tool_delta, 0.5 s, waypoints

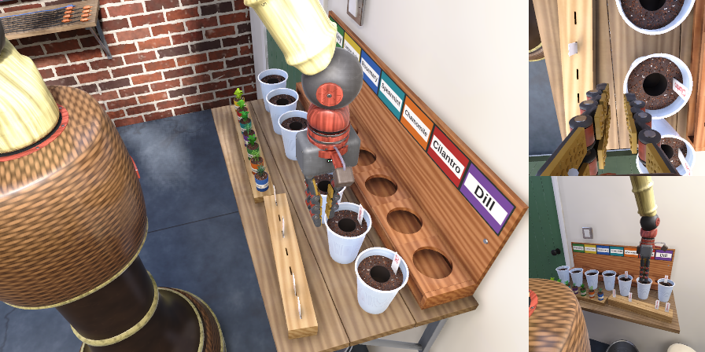R 74 557 469, 0 100 1, 98 0 22, 16. Base. Camera 722, -4 70 71, 100 6 0

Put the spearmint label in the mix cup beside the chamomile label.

R372418541500499509500 B500500500
